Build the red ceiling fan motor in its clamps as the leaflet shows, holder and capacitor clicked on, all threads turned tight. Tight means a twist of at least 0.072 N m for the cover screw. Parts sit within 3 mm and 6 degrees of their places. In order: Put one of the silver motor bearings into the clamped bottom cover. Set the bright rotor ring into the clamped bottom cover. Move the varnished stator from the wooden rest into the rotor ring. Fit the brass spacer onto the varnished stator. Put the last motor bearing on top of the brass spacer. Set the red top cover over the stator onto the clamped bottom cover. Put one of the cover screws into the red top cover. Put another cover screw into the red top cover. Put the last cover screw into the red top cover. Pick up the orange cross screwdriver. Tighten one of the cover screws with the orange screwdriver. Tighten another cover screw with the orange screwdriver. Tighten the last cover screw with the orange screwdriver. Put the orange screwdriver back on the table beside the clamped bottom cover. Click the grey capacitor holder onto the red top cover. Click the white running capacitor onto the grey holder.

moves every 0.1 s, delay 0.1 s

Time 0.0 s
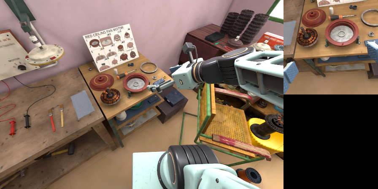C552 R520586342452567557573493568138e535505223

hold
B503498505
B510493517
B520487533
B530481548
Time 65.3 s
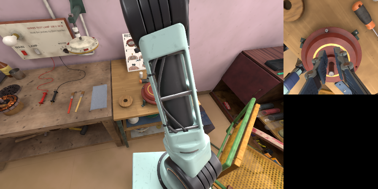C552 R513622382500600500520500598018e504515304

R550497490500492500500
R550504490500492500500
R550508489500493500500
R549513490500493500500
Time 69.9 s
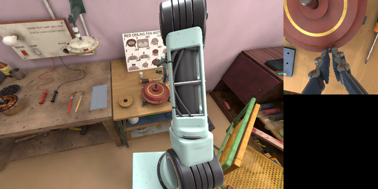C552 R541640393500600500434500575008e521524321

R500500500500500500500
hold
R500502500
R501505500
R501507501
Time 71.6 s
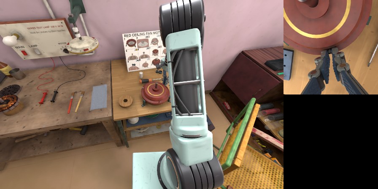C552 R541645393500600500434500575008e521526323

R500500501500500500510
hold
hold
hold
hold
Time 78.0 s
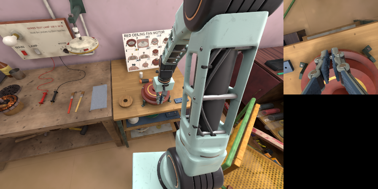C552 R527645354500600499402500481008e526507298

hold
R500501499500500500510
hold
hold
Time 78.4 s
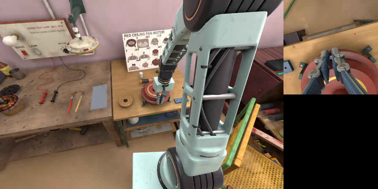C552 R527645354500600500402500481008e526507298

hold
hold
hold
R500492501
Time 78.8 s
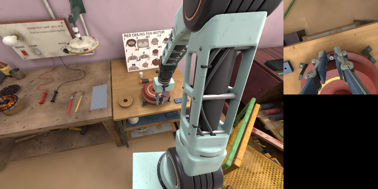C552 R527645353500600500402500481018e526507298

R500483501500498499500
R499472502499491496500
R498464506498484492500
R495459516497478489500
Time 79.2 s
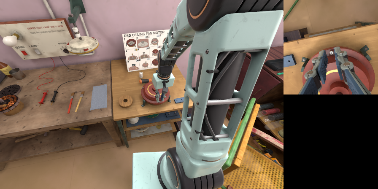C552 R527636354504600499404504473018e526505293

R492458526496474488525
R489465537496473487500
R486475544495473487500
R483486549494473487500
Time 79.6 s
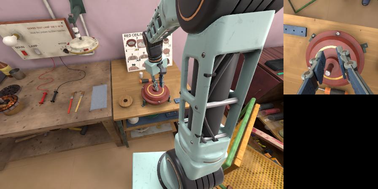C552 R523620366522597499423517439033e522505292

R482495551494474487500
R481503553493473486500
R482510552493474486500
R482517550493474486500
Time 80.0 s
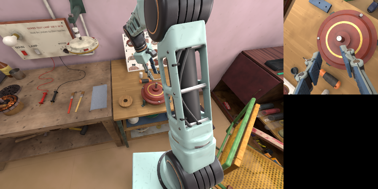C552 R515618388541591501456521413043e513515309

R483523548492474486500
R484530544492475486500
R486537540492475485500
R489542530491476485500
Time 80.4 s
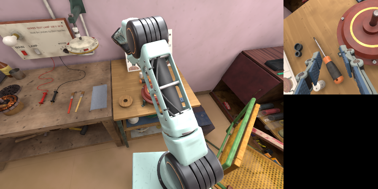C552 R509629407557581508494513401043e502535325

R492545522492478486500
R496540513494484490500
R498531505497491495500
R500517501499496498500
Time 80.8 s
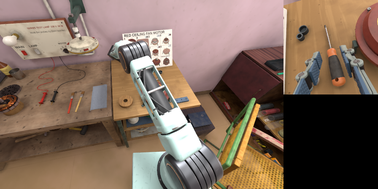C552 R506645415568572515522500402043e493555333

hold
hold
hold
R499508501501500501500
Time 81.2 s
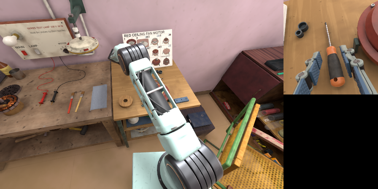C552 R506648415568571517524500403043e492557334

R499516501
R499520501
R500520501
R500518500
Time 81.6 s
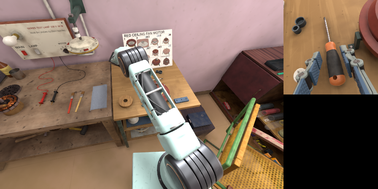C552 R506655416568571517524500403043e491560335

R500515500
R499508500
R500503500
hold
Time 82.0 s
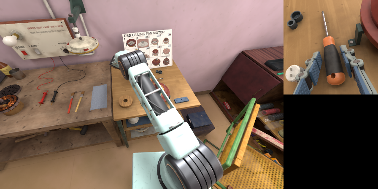C552 R505660416568571517524501403043e491565336

R500500500500499500475
hold
R500500500500500500500
hold
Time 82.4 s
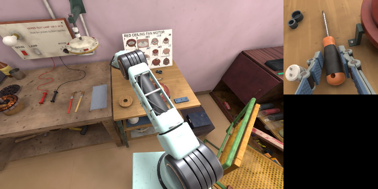C552 R506660416568571518525501403033e491564336

hold
hold
hold
hold
R500488500
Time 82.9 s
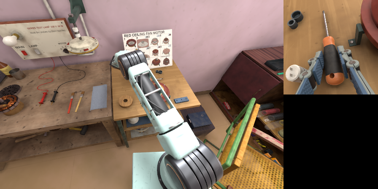C552 R506660416568571518524501403032e491564336

R498475499
R491466495500498501500
R484465491499495501500
R477471485499490501500
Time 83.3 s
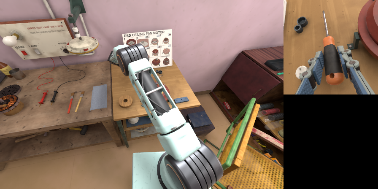C552 R503649414567572519527501404032e491557333

R473480479499486501500
R469487475500483500500
R467491473500482500500
R470494470500483499500
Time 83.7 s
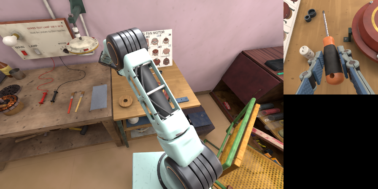C552 R491641405560573534548501412032e489541323

R475495467500483499500
R481495462499483500500
R487495457498483501500
R493496453498484501500
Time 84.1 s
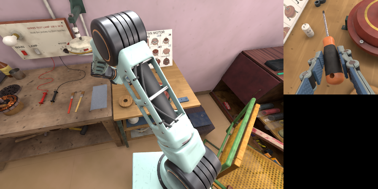C552 R481639390549572548569501428032e487529310

R499497449498484501500
R503498448499485501500
R506498448499485500500
R506500450500484499500
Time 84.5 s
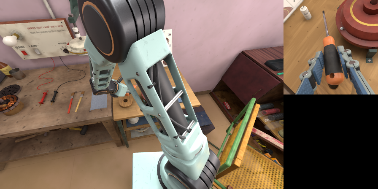C552 R480638368534574558585502447032e492515295

R506503451501484499500
R506510457501486499500
R505517466501488499500
R503524478501493499500
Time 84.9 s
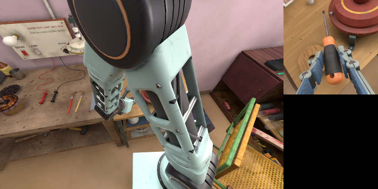C552 R482640348520572566595502469032e497509283

R501528487
R500527494
R500521498
R500511500
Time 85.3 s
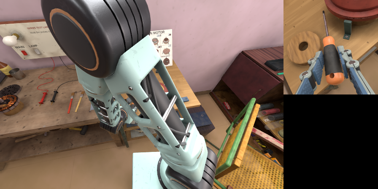C552 R483652343519572567596501472032e487514287

R500503500
hold
hold
R500507498500499500500
R501514496500498500500
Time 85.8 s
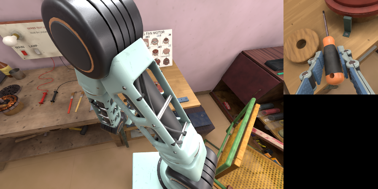C552 R483653343519572567596501472032e485517288

R501515497
R500512498
R499507499
hold
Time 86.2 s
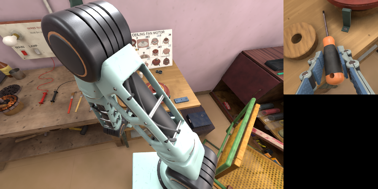C552 R483659342517572567596501474032e480521291

R500500500
hold
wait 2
R500500500500500500515
hold
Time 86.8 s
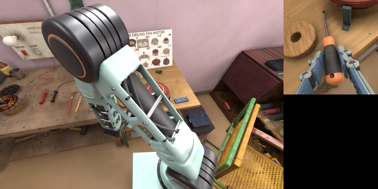C552 R483660341517572567596501474032e480522292

hold
hold
hold
hold
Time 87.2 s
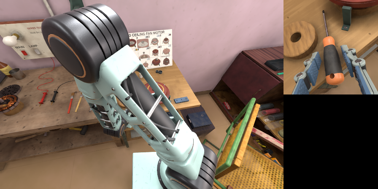C552 R483660341517572567596501474047e480522292

R500500501505500498500e486509496
R500500502515500496500
R500500502522501494500
R499499501523501493500
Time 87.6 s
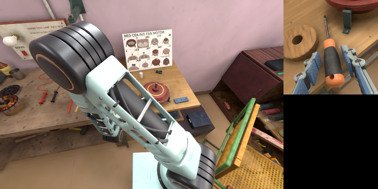C552 R483660342520561577596501474047e473527290

R499498501524500493500
R500498501524500493500
R499499501524500493500
R499499501523500493500
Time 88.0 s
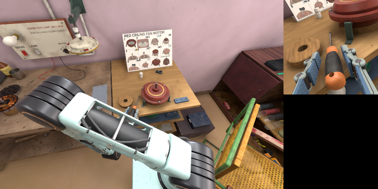C552 R483660342526529592596500473047e454550283

R500500500518500495500
R500500500509500498500
hold
hold
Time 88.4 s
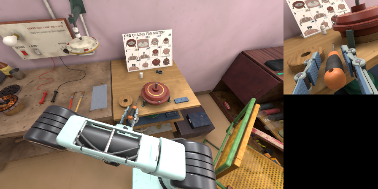C552 R483660343528507596596500472047e445569278

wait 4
R500500501
hold
hold
hold
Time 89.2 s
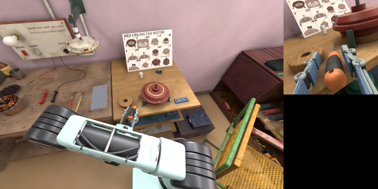C552 R483660343528507596596500472047e445568278

R501504499500501500494
R501508499
R501509499500501499500
R501508499
R500505500500501500500
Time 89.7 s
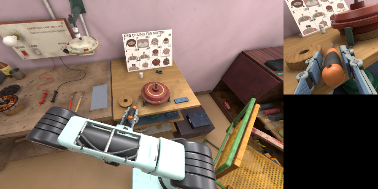C552 R484662342529507596596500471041e445571278

R500502500
hold
R500500500500500500460
hold
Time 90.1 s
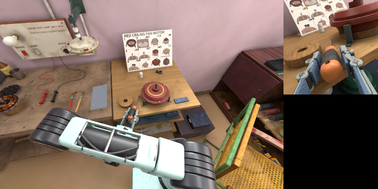C552 R484664342530507595595500470041e445573278

R500500500
hold
hold
hold
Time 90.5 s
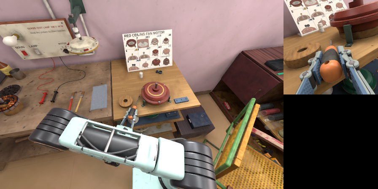C552 R484664342530507595596500470031e445573278

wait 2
R500492500
R500483500498500501500
R500472501491500502500
R500465503485500502500
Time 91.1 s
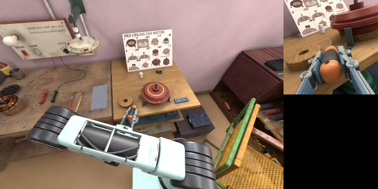C552 R484660342529508595596500471031e446568278

R501461505483500502500
R502462506483500502500
R502462507482500503500
R503463509483500503500
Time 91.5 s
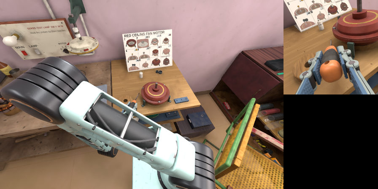C552 R484644344528533590596496472031e464533282

R502464511483499503500
R503465512483499502500
R503466513483499502500
R503468514482499503500
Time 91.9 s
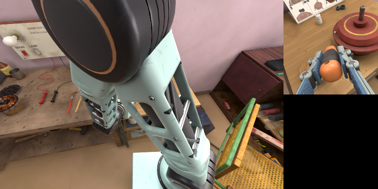C552 R485629349525557578596493475031e496507278

R506471516482498503500
R508473519483498503500
R509477521483498504500
R509481522482497504500
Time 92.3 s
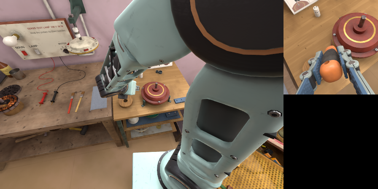C552 R487615356520577561597492479031e518500270

R510484523483497504500
R511487524483497504500
R512490525482497504500
R513491527482497504500
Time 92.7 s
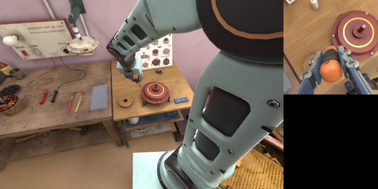C552 R492608366512591539598493484031e522500273

R513493528483497504500
R512495527484497505500
R512498526484497505500
R511502523486497504500
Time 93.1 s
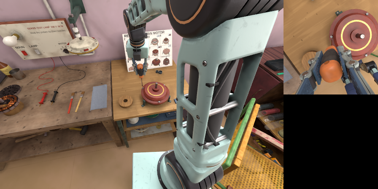C552 R498604378505599514599497489031e519504290

R507509515492498503500
R503513506498500501500
R501508500
hold
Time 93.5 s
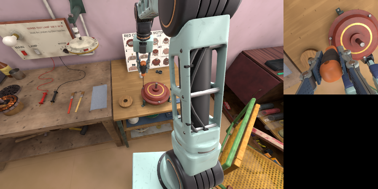C552 R501608385500600500600500492031e518511303

hold
R500500500
R500501500
R499504500
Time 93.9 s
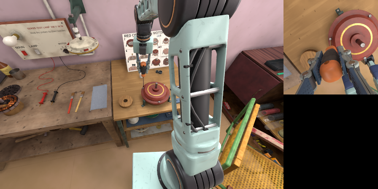C552 R501608385500600501600500492031e518511303

R498508501
R498509501
R499509500500504500500
R501506500500524500500e492503500
